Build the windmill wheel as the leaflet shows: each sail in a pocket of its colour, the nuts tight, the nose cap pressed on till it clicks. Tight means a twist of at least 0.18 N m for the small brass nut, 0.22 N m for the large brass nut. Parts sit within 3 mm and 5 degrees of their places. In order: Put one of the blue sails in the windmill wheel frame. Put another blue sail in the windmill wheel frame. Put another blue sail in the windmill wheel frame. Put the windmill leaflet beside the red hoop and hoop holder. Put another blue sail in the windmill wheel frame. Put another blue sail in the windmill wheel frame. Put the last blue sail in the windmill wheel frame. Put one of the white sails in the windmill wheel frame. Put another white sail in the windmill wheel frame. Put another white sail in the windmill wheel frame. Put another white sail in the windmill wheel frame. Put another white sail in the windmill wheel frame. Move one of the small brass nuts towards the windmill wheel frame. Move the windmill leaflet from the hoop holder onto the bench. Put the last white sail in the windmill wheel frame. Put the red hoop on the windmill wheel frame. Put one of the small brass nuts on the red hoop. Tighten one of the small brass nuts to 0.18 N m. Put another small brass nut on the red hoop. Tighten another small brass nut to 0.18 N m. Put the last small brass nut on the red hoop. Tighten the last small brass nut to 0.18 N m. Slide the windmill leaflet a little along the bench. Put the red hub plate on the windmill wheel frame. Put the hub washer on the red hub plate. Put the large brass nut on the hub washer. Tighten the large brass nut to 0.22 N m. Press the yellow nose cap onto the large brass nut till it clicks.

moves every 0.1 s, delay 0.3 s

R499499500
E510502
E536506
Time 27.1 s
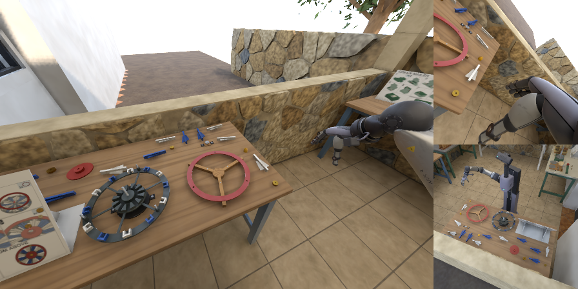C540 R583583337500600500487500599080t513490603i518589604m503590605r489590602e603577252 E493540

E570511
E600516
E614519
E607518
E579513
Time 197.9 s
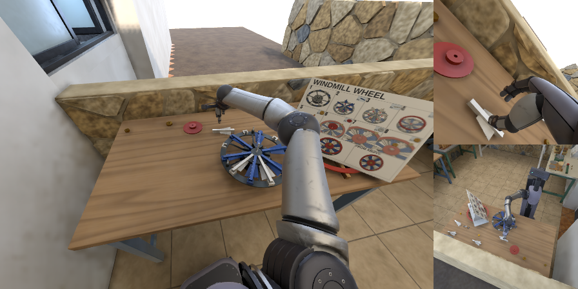C546 R497614402500600500495500600038t512514605i520564606m505565605r492533555e541561317 E474546

R500500499
hold
hold
R500510498t500506500i500494500m500495500
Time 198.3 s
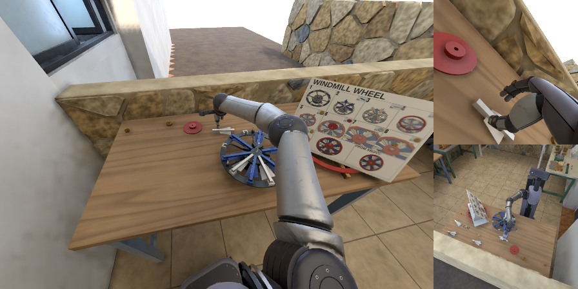C546 R496620403500600500497500600038t512514605i520564606m505565605r492533555e540563318 E474546

R501521498
R501529498t500506500i500494500m500495500
R500528499t500505500i500494500m500495500
R500519499t500504500i500494500m500495500e501511501
Rt500504500i500494500m500495500
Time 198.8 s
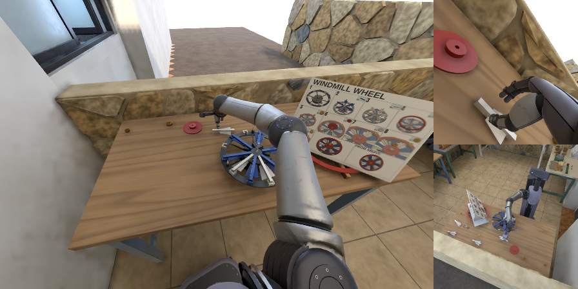C546 R496624403500600500497500600028t513519605i520559606m505560605r492533555e539564319 E474546

Rt500504500i500494500m500495500
Rt500504500i500494500m500495500
Rt500505500i500493500m500495500
Rt500505500i500493500m500495500
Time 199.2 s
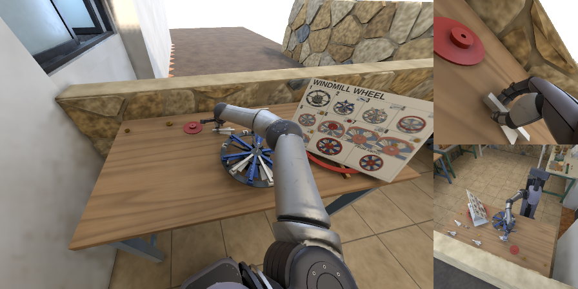C546 R496630402501600500497500600019t513523605i520553606m505555605r492533555e539567319 E474546

Rt500505500i500494499m500495500
Rt500500499i499498499m500495500
Rt500500499m500495500
Rt500506499i499496499m500499500
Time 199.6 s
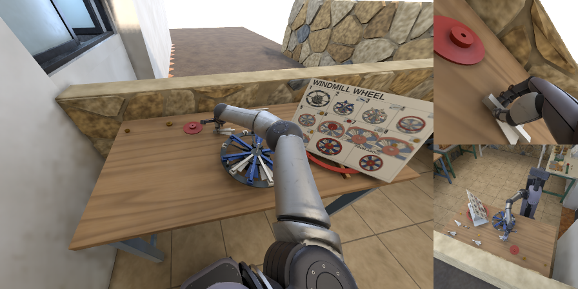C546 R497630403500600500497500600008t513527605i521547607m505549605r492533555e540568319 E474546

R499498499t501513497i499493498m500498498r500501499
R499496499t502518495i498491497m500496497r500500498
R499488499t502518494i498490496m500494496r500500497
R500475499m499493496
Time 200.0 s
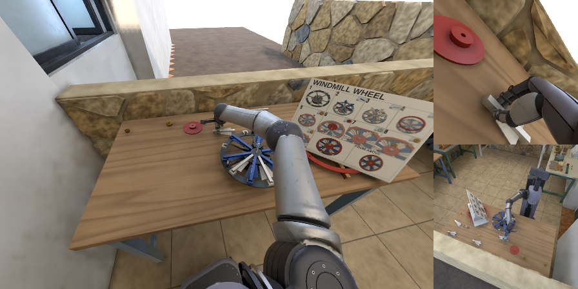C546 R497630403500600500497500600007t512526605i520545606m505546606r492533555e539568319 E474546

R501460498501499501500r500500498
R501447497r500500498
R502438496500499500500
R504432495500498500500r500500498e506476493
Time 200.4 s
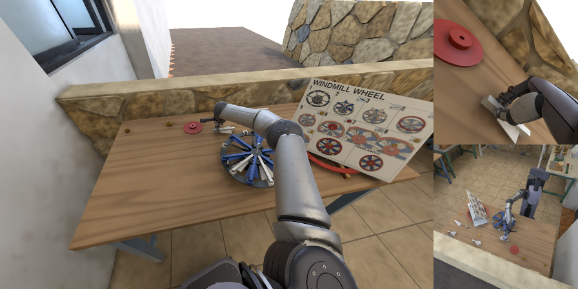C546 R497626403500600500497500600005t512528605i521544606m505547605r492534552e540565318 E474546

R507429493500497500500e509478491
R511429490500496500500t503517494r500501498e512478490
R517432484500494500500e518479489
R524438478499491499500
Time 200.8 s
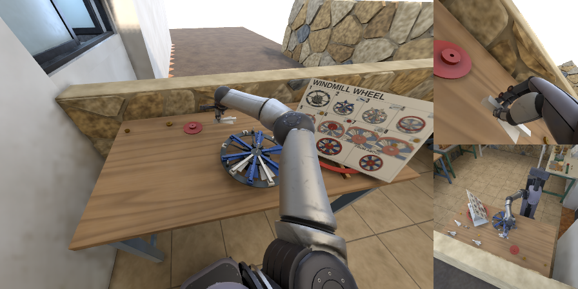C546 R497606402500600500495500600005t512528605i522544606m505547605r492534550e543557316 E474546

R534451470499487500500r500501499
R544468463499483500500
R551484458499481500500
R554494455499480500500
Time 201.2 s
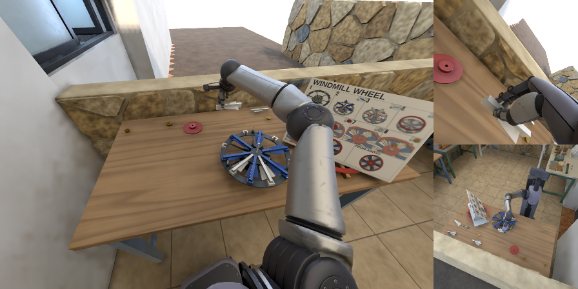C546 R503585397500600500487500599005t512528605i522544606m505547605r492535548e551550311 E474546

R554499454499479500500
R554500453499479500500t504517494r500501499
R553504454499479500500
R552509455499480499500
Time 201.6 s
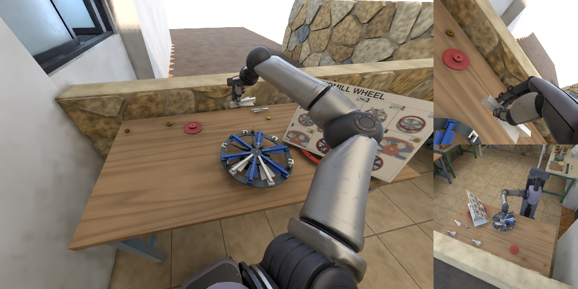C546 R520579384500600500467500594005t512528605i522544606m505547605r492535548e572555301 E474546

R546523461499482499500
R537540468499486499500
R526554478499490500500
R516562486499494500500
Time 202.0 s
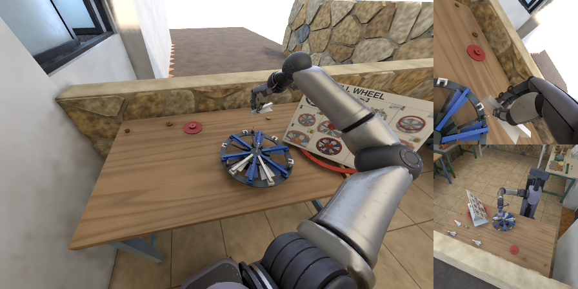C546 R538580369500600500446500584005t512528605i522544606m505547605r492536547e586568290 E474546

R508560492499496500500
R503554495
R501541497
hold
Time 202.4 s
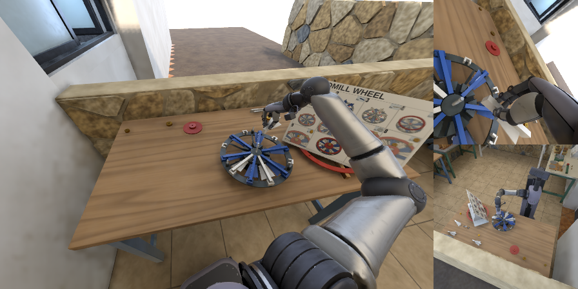C546 R546595363500600499437501578005t512528605i522544606m505547605r492536547e590579284 E474546

hold
R499502500
R499500500
Rt505517494i496490496
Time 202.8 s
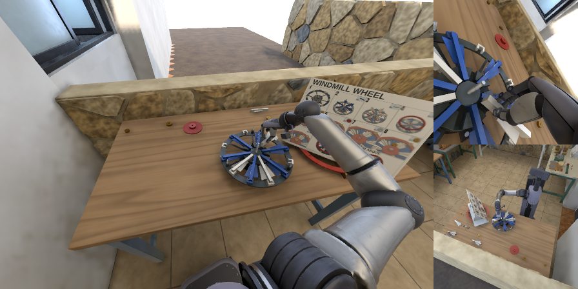C546 R547610361500600499436501577005t512528605i522544606m505547605r492536547e592585280 E474546

hold
hold
hold
R499499500
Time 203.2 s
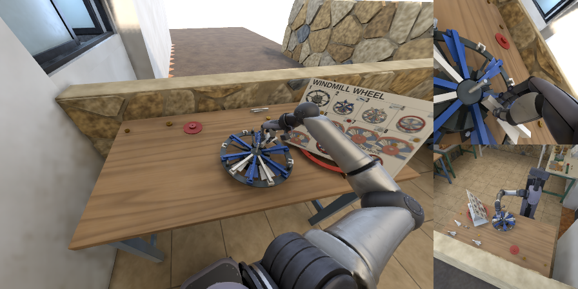C546 R547610362500600499436501577005t513528605i521545606m505546605r492536547e592585280 E474546

hold
hold
R499505500501501500500e502499496
R499510500502502501500
R499514500502502501500
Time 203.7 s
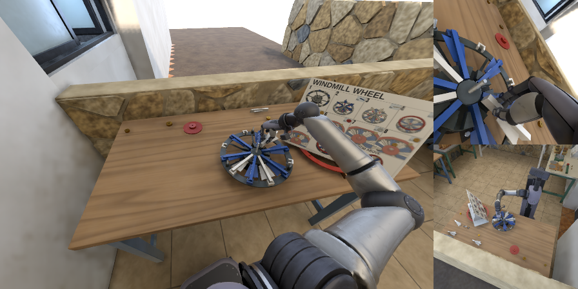C546 R547610362500600499436501577005t513528605i521545606m505546605r492536547e592585280 E474546

R499514500t503517494
R499513500
R499511500
hold
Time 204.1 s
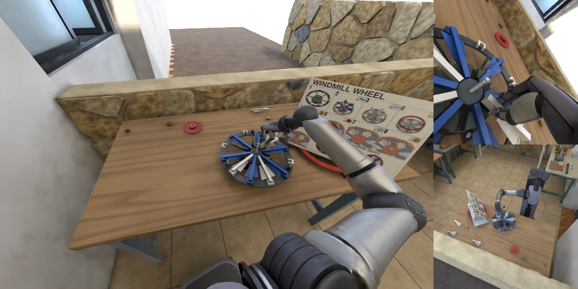C546 R547614362499600500437499578005t513528605i521545606m505546605r492536547e593586279 E474546

hold
R499501499
hold
hold
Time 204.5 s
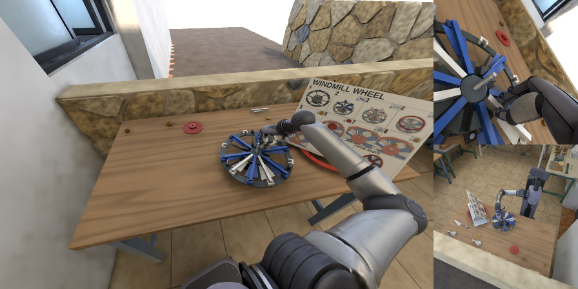C546 R547617362499600501437499578005t513528605i521545606m505546605r492536547e593586278 E474546

hold
R500500500500501500500t501509498i498494498m500497499
Rt501500500i500499500m500499500
Rt500499500i500501500m500501500
